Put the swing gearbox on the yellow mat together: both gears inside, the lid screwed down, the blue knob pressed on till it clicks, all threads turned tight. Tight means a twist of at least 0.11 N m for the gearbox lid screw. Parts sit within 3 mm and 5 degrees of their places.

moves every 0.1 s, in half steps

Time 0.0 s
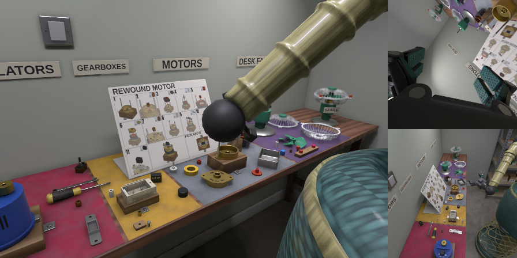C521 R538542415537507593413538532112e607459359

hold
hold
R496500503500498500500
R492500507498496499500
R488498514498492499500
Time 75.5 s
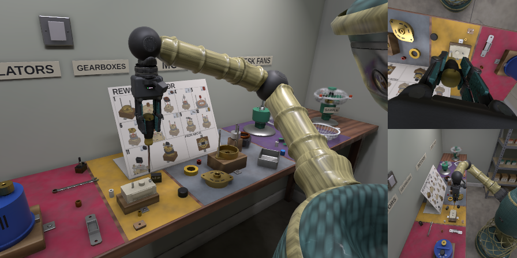C521 R468562417500600500415500447031e573539464

R499508493500408500500e505488496
R502510496500416500500e514474489
R503506499500438500500e512486495
R501506503500464500500
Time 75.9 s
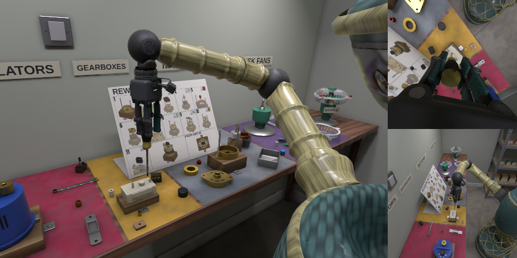C521 R469564416501600500460500408031e574537463

R499504502500484500500
hold
hold
hold
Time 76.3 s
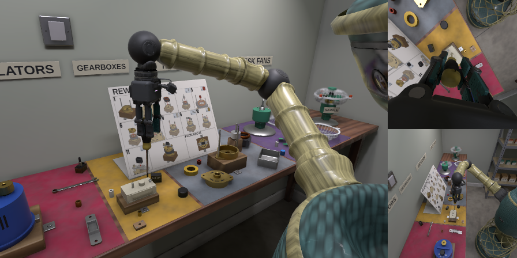C521 R469564416501600500467500406031e574537463

hold
R499502502
R499502506
R498504508501498498500
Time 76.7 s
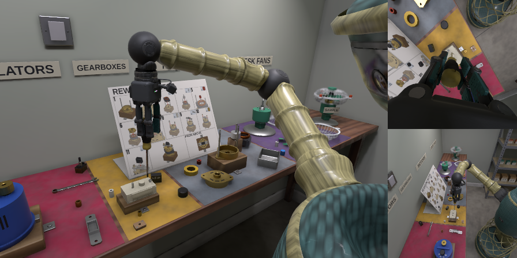C521 R468565417501600500467500406031e575537463

R500506509
R498506508501500498500
R499504506
R499504506501500498500
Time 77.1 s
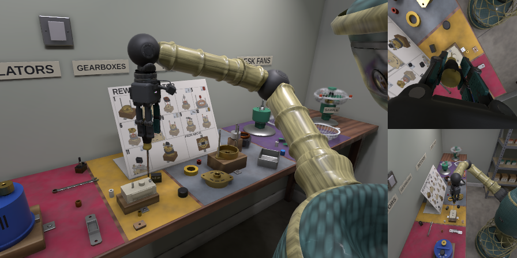C521 R468566419502600500468501405031e574538463

R500506509
R500506509499500497500
R499506506
R499508502
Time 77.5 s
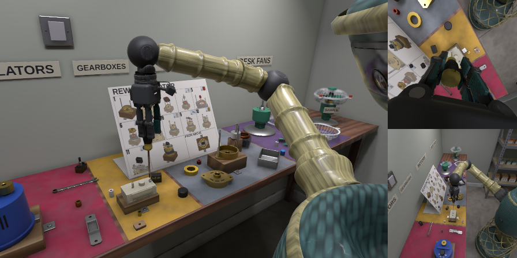C521 R468568421504600500468501405031e574539464

R499508497
R499508497
R501510498
R501510498
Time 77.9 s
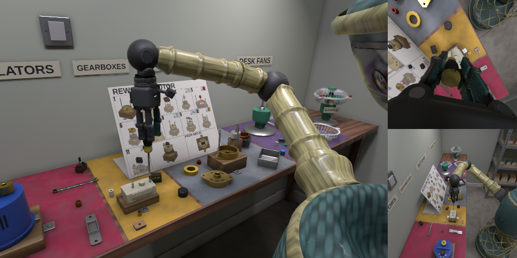C521 R468570421504600500468501405031e575539464

R498508499
R498510499
R498500499
hold
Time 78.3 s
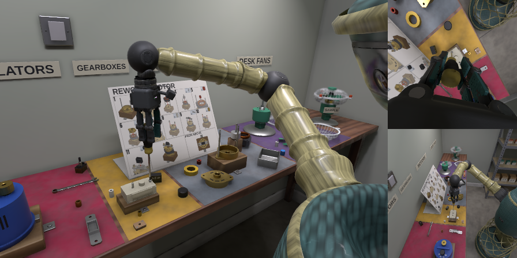C521 R468570421504600500468501405031e575539464

hold
hold
hold
hold
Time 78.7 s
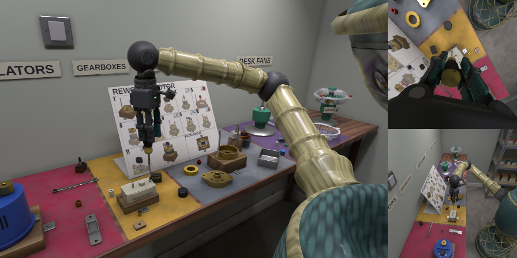C521 R468570421504600500468501405031e575539464

R499502497502522501500
R498508495502548501500
R496508494502572501500e506490496
R494508495499590502500e507488495
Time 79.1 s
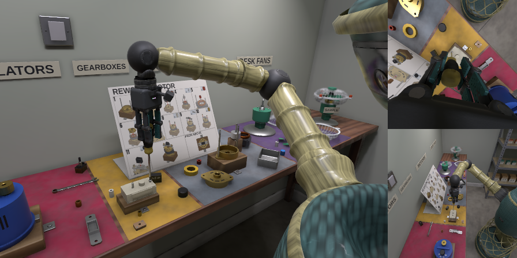C521 R468570420503600499439502421031e575537463

R493508496499600502500e508484493
R493508496499602502500e509482491
R492508498499600502500e511482492
R492508498499598502500e511482492
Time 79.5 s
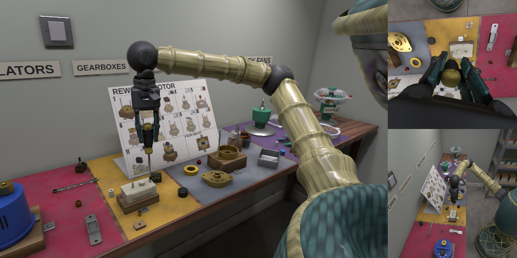C521 R467570419502600497401501485031e577533461

R493508501499582502500e510484494
R495508502499562502500e507490495
R496508500499538502500
hold
